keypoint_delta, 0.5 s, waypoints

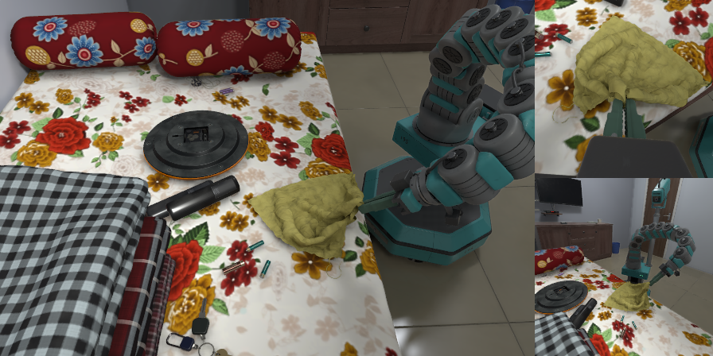R 204 662 584, -57 74 36, 54 0 84, 3. Camera 771, -1 70 71, 100 1 0

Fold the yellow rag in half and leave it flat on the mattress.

R481504499529519501527519491
